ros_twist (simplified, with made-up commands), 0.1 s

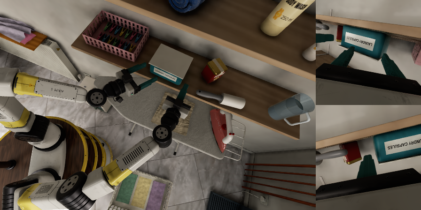R 867 218 59, 54 83 -9, -84 55 0, 0. L 706 305 68, 87 48 -11, -48 88 0, 80. Camera 641 -79 645, 14 35 -93, 99 -13 10

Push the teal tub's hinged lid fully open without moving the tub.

right_twist: {linear: {x: 0.047, y: 0.113, z: -0.002}, angular: {x: 0.22, y: -0.16, z: -0.11}}
right_gripper: {position: 0.000}
left_twist: {linear: {x: 0.075, y: 0.089, z: 0.002}, angular: {x: 0.12, y: -0.19, z: 0.08}}
left_gripper: {position: 0.080}
